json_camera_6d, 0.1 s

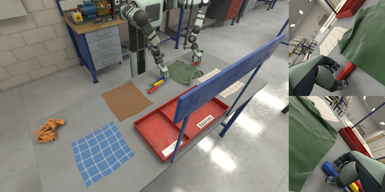R 157 -161 1188, 1 70 72, 63 56 -54, 40, tips 13 13 104, 17 65 106, 4 66 105, -11 66 103. L 462 -309 1325, 1 69 72, -61 -57 55, 39, tips 12 -13 104, 18 -65 105, 4 -65 105, -11 -66 102. Base. Camera 770, -1 -69 -72
{"right": {"position": [0.157, -0.161, 1.188], "rotation": [0.777, -0.454, 0.435, 0.629, 0.555, -0.544], "gripper": 0.040, "thumb": [0.013, 0.013, 0.104], "index": [0.017, 0.065, 0.106], "middle": [0.004, 0.066, 0.105], "ring": [-0.011, 0.066, 0.103]}, "left": {"position": [0.462, -0.309, 1.325], "rotation": [-0.793, 0.445, -0.416, -0.609, -0.567, 0.554], "gripper": 0.039, "thumb": [0.012, -0.013, 0.104], "index": [0.018, -0.065, 0.105], "middle": [0.004, -0.065, 0.105], "ring": [-0.011, -0.066, 0.102]}, "base": [0.000, 0.000, 0.000]}

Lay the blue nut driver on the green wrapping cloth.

{"right": {"position": [0.157, -0.159, 1.191], "rotation": [0.777, -0.455, 0.435, 0.629, 0.556, -0.544], "gripper": 0.040, "thumb": [0.013, 0.013, 0.104], "index": [0.017, 0.065, 0.106], "middle": [0.004, 0.065, 0.105], "ring": [-0.011, 0.066, 0.103]}, "left": {"position": [0.461, -0.306, 1.328], "rotation": [-0.793, 0.444, -0.416, -0.609, -0.568, 0.554], "gripper": 0.039, "thumb": [0.012, -0.013, 0.104], "index": [0.018, -0.065, 0.105], "middle": [0.004, -0.065, 0.105], "ring": [-0.011, -0.066, 0.102]}, "base": [0.000, 0.000, 0.000]}
